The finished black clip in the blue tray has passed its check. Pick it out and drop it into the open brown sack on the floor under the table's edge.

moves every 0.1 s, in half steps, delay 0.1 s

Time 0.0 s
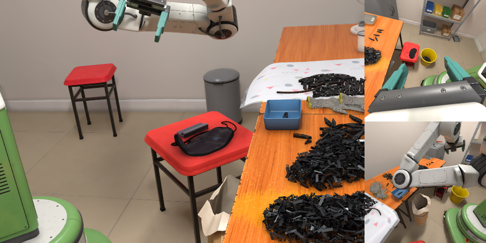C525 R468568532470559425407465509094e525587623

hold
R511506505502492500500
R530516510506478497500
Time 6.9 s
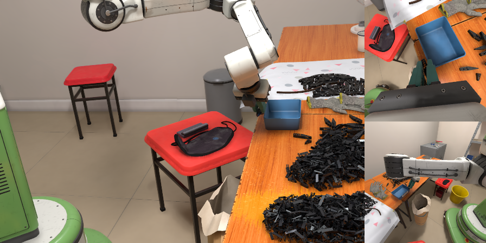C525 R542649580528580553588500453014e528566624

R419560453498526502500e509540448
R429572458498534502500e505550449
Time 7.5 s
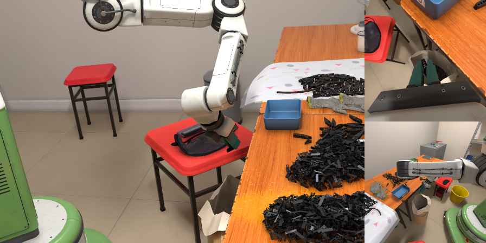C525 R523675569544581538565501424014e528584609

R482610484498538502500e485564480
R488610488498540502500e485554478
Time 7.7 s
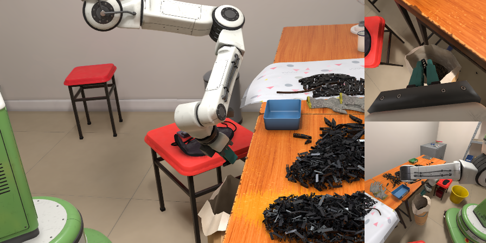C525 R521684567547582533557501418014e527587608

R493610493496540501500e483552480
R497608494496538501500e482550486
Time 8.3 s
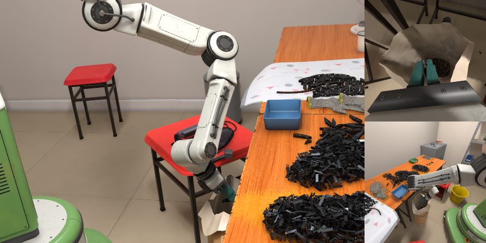C525 R520717566554583515526501403014e519608605

R500518500
hold
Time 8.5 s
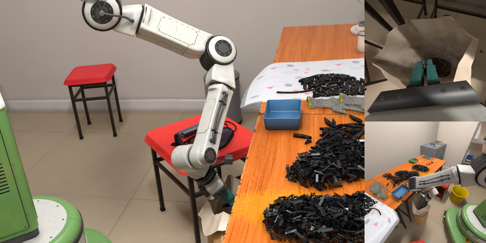C525 R520719566554583515525500403014e519609605

hold
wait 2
R500500500500500500540
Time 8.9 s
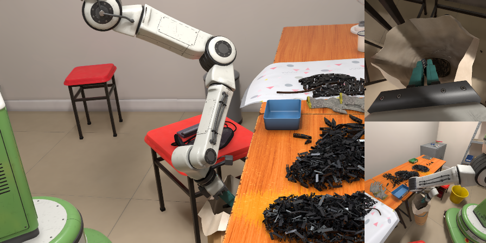C525 R520719566554583515526500403014e519609605

R500500500500500500540
R500500500500500500540
R500500500500500500540
R500500500500500500540
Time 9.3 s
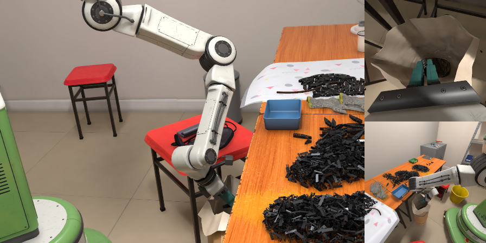C525 R520719566554583515526500403019e519609605

R498498500500500500540
R498498500500500500540
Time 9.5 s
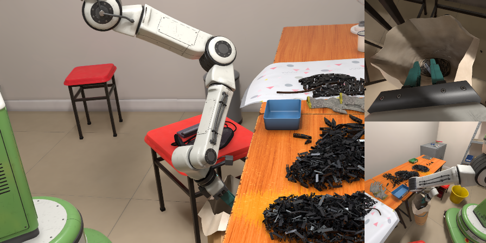C525 R520719566554583515525500403037e519609605

R500500500500500500540
R502500500500500500540
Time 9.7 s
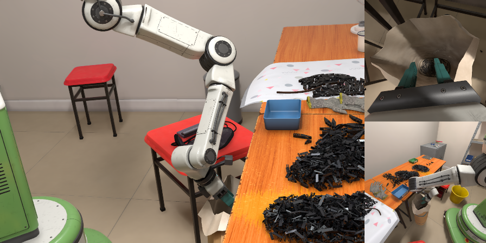C525 R520719566554583515525500403055e519609605

R500500500500500500540
hold
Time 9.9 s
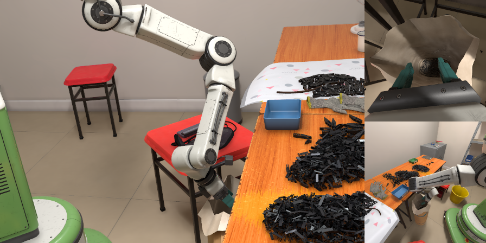C525 R520719566554583515525500403073e519609605

hold
hold
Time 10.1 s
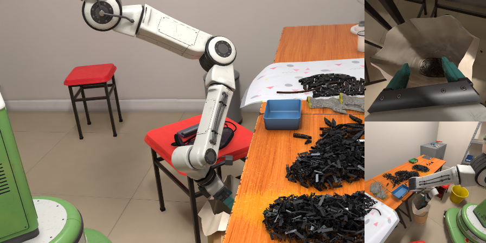C525 R520719566554583515525500403091e519609605

hold
hold
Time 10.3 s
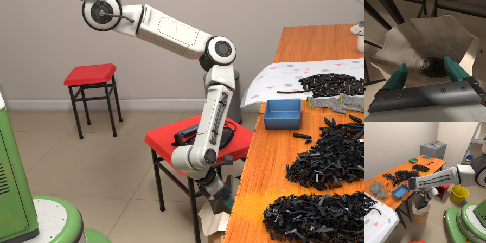C525 R520719566554583515525500403094e519609605

hold
R500496500
R498480498
R496460499
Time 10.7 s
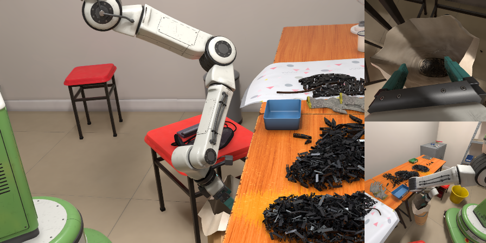C525 R520719566554583515525500403094e519608605

R493438497
R492420497
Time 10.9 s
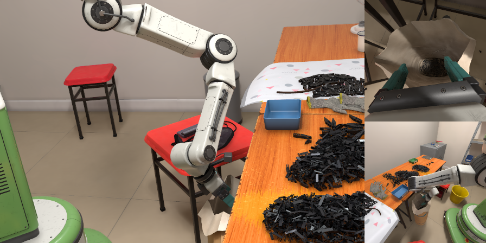C525 R520715565554583514525500403094e520607606

R492412497
R492414497e521446509
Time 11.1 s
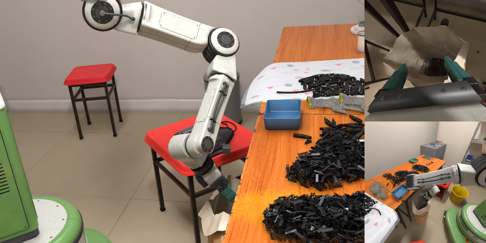C525 R518704565554583514525500403094e523599608

R492430499e519452505
R494446499500500500500
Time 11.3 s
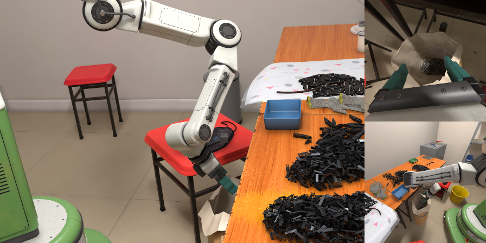C525 R518696565554583514525500403094e525594609

R498464498
R498480498
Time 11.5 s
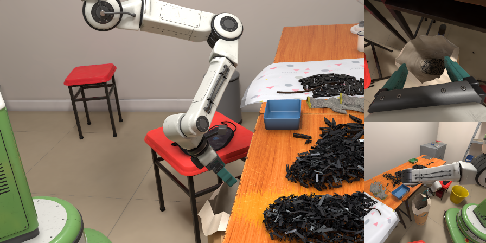C525 R517691565554583514525500403094e526592609

R500492500
hold
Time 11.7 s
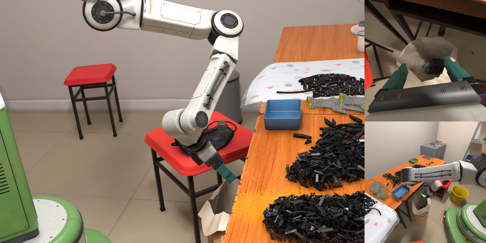C525 R517689565554583514525500403094e526591609

hold
hold
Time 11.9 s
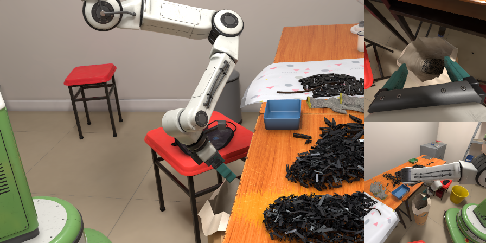C525 R517689565554583514525500403094e526591609

hold
hold
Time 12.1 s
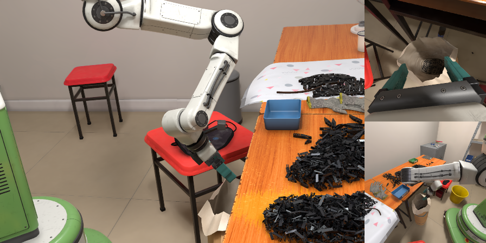C525 R517689565554583514525500403094e526591609

hold
hold
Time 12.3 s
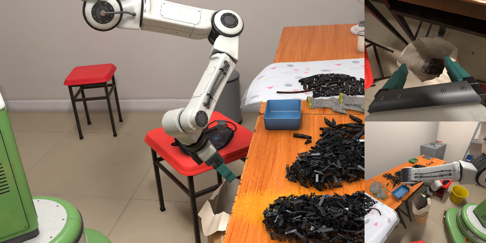C525 R517689565554583514525500403094e526591609

hold
hold
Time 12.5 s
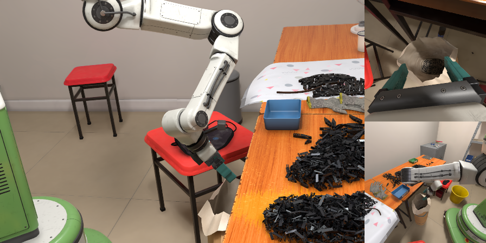C525 R517689565554583514525500403094e526591609

done
